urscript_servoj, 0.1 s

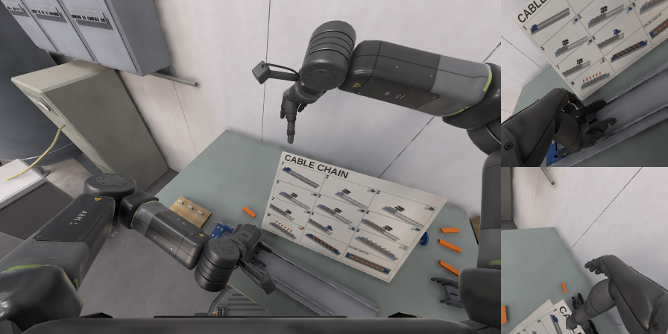R joints 106 37 -86 109 -109 88 -107, 478 -106 345, 0 0 -100, 100 0 0, 96, tips 15 -12 123, 21 106 124, 4 106 125, -13 107 122, -28 104 102. L joints 65 23 -111 137 14 -86 95, 233 -10 59, -2 -6 -100, -88 47 -1, 33, tips 14 -14 124, 15 -80 126, 6 -45 63, -10 -43 56, -22 -42 51. Torso joints 393. Base. Head 0 48. Camera 71 -1 624, 67 0 -74, 0 -100 0
servoj([1.8474, 0.6388, -1.4983, 1.9094, -1.8978, 1.5288, -1.8754]) # right
rq_move(0) # right
set_thumb([0.015, -0.012, 0.123]) # right
set_index([0.021, 0.106, 0.124]) # right
set_middle([0.004, 0.106, 0.125]) # right
set_ring([-0.013, 0.107, 0.122]) # right
set_little([-0.028, 0.104, 0.102]) # right
servoj([1.1288, 0.4066, -1.9413, 2.3997, 0.2375, -1.5049, 1.6586]) # left
rq_move(166) # left
set_thumb([0.014, -0.014, 0.124]) # left
set_index([0.015, -0.080, 0.126]) # left
set_middle([0.006, -0.045, 0.063]) # left
set_ring([-0.010, -0.043, 0.056]) # left
set_little([-0.022, -0.042, 0.051]) # left
set_torso([0.393])
set_base([0.000, 0.000, 0.0000])
set_head([-0.0006, 0.8374])

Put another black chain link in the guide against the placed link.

servoj([1.1052, 0.4096, -1.9596, 2.3731, 0.2016, -1.4825, 1.6577]) # left
rq_move(206) # left
set_thumb([0.017, -0.048, 0.115]) # left
set_index([0.019, -0.046, 0.117]) # left
set_ring([-0.010, -0.044, 0.056]) # left
set_little([-0.021, -0.042, 0.051]) # left
set_head([0.0008, 0.8368])
